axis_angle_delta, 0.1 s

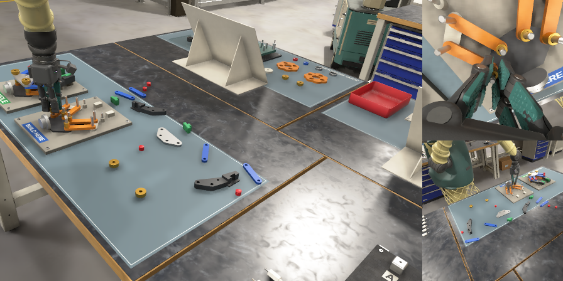R 692 57 59, 0 0 -100, -98 -21 0, 10. Base. Camera -188 -677 648, 82 19 -54, 28 -95 9

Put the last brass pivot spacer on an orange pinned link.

position: 0.0 0.0 -0.6; gripper: 0.0
base: 0.0 0.0 0.0
